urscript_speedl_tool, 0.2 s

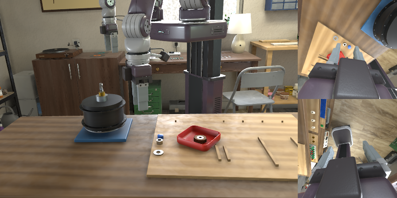R -195 165 1292, 0 100 0, -45 0 89, 94. L -37 257 717, -1 100 1, -32 -1 95, 43. Base. Camera 412, -1 32 95, 100 4 0

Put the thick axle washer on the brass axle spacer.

speedl(in_tool([0.000, -0.002, 0.000, 0.00, 0.00, 0.00]), a=5) # right
rq_move(0) # right
speedl(in_tool([-0.068, -0.142, 0.172, 0.00, 0.00, 0.00]), a=5) # left
rq_move(137) # left
set_base([0.000, 0.000, 0.00])
